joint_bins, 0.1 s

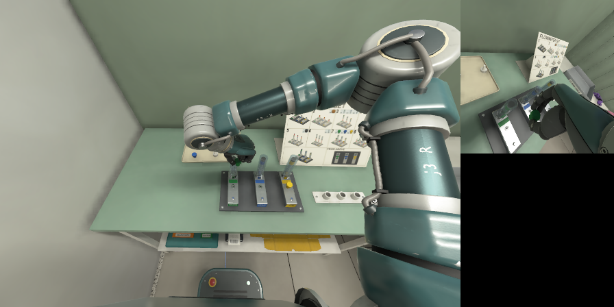R joints 112 15 -110 115 -92 103 -25, 441 -19 1073, 1 -1 -100, 50 -87 1, 19, tips 14 29 124, 24 61 126, 7 64 125, -10 42 56, -22 41 51. Torso joints 761. Base. Camera 130 -1 1478, 64 1 -77, 2 -100 0

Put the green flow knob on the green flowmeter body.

120 124 123 127 123 125 136 10 128 128 128 128 128 128 128 128 128 128 128 128 128 128 128 128 128 128 128
